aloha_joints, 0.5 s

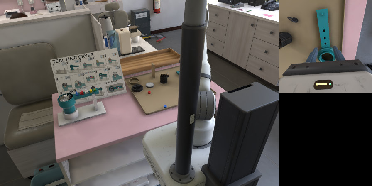R joints 31 49 81 0 50 -29, 604 -324 69, -1 0 -100, -4 -100 0, 54. Torso joints 562. Base. Camera -456 427 771, 78 -28 -56, -38 -92 -6
[0.538, 0.863, 1.413, 0.000, 0.874, -0.499, 0.49, 0.562, 0.000, 0.000, 0.000]

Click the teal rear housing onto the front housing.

[0.539, 0.885, 1.406, 0.001, 0.861, -0.499, 0.49, 0.562, 0.000, 0.000, 0.000]
